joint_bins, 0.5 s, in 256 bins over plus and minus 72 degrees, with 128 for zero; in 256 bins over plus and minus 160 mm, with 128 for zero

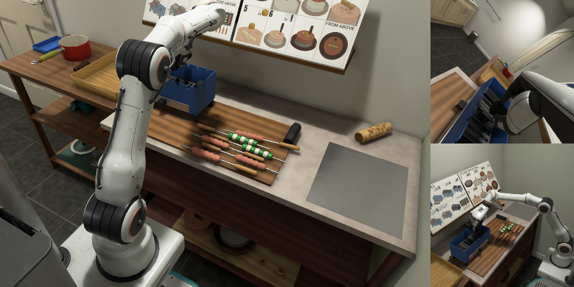R joints -7 29 69 27 81 -124, 712 259 1104, 25 19 -95, -2 98 19, 16, tips 22 40 176, 22 92 178, 9 64 89, -15 61 79, -31 60 73. Torso joints 470. Base. Camera -224 -400 1678, 67 33 -66, 47 -88 3

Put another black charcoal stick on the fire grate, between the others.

120 139 116 130 131 141 2 128 128 128 128 128 128 128 128 128 128 128 128 128 128 128 128 128 128 128
